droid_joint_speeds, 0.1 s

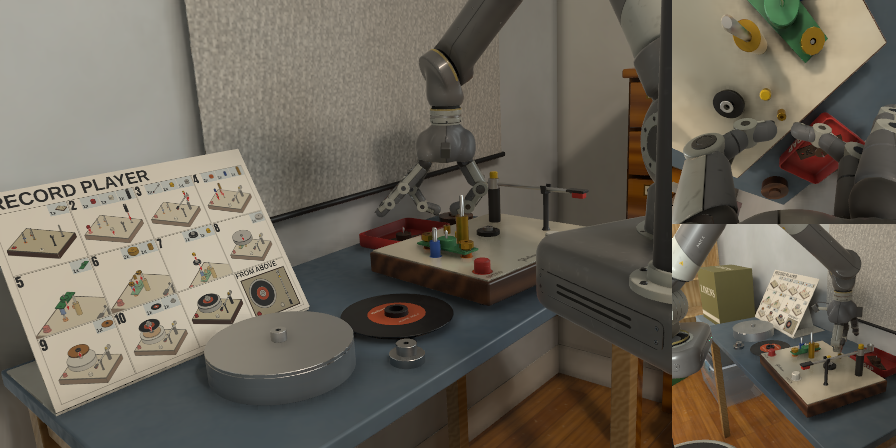R joints 13 31 21 100 -27 57 -62, 619 48 92, 3 4 -100, 50 86 5, 16, tips 0 -21 158, 30 122 159, 0 19 160, -30 122 159. Torso joints 630. Base. Camera -485 604 390, 93 -28 -24, -31 -95 -9

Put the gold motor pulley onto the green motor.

[-0.01, 0.05, -0.01, 0.01, 0.00, -0.07, 0.03, 0.89, 0.000, 0.000, 0.000, 0.000, 0.000, 0.000, 0.000, 0.000, 0.000, 0.000, 0.000, 0.000, -0.001, 0.000, 0.000, 0.00]
